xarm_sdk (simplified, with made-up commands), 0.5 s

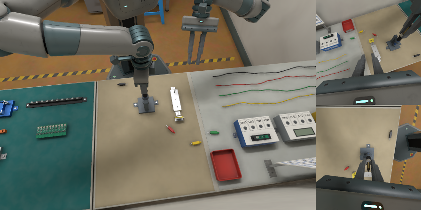R 508 -175 152, 0 0 -100, -86 51 0, 20. L 524 53 209, 47 -32 -82, -56 -83 0, 24. Base. Camera 856 -319 777, -36 22 -90, 50 87 1
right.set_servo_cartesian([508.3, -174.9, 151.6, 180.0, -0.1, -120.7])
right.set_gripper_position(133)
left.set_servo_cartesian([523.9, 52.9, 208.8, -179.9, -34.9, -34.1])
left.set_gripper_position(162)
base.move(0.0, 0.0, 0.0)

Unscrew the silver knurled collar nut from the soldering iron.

right.set_servo_cartesian([507.7, -175.1, 152.8, 180.1, -0.2, -156.6])
right.set_gripper_position(233)
left.set_servo_cartesian([523.8, 52.8, 208.7, -179.8, -34.8, -34.2])
base.move(0.0, 0.1, 0.0)
